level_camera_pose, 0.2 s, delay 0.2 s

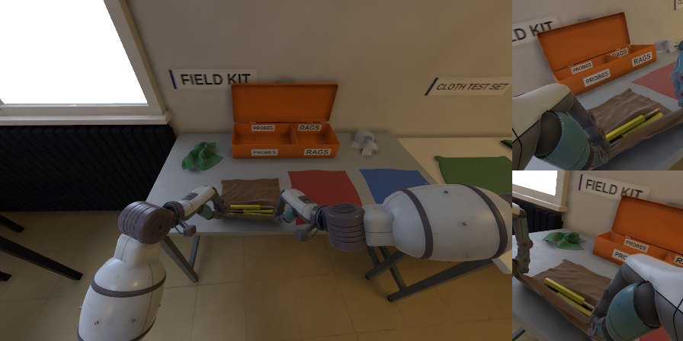R 75 554 335, -37 92 12, -22 -21 95, 0, tips 20 49 154, 26 64 155, 6 62 155. L -124 551 345, 36 92 12, -21 21 -95, 0, tips 21 -51 154, 33 -67 156, 5 -61 155. Base. Head 0 45. Camera 1448, 0 71 71, 100 0 0
R519638334463592512478479595000t500500500i500500500m500500500 L469638336536592512479521405000t500500500i500500500m500500500 B500500500 E500500

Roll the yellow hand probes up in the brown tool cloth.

R519637338463593497478495597000t505527489i503481493m501492496 L469636340536593497479505402000t502474490i497519492m501508495
